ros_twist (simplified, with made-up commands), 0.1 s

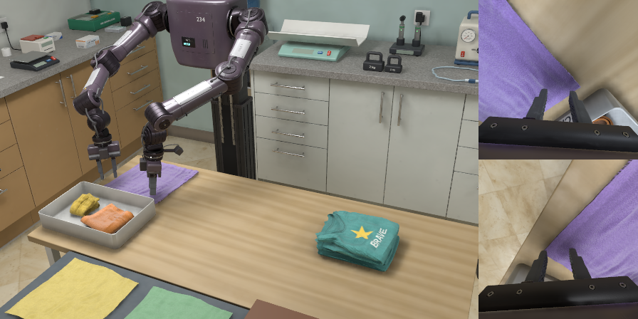R 606 -129 47, 12 10 -99, -65 76 0, 37. L 619 81 49, 10 -12 -99, 76 65 0, 37. Base. Camera 1823 1126 985, -76 -44 -47, -47 88 -5

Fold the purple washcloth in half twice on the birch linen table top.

right_twist: {linear: {x: 0.029, y: 0.015, z: -0.024}, angular: {x: -0.03, y: 0.03, z: 0.00}}
right_gripper: {position: 0.037}
left_twist: {linear: {x: 0.024, y: 0.016, z: -0.028}, angular: {x: 0.00, y: 0.00, z: 0.00}}
left_gripper: {position: 0.037}
cmd_vel: {linear: {x: 0.000, y: 0.000}, angular: {z: 0.00}}
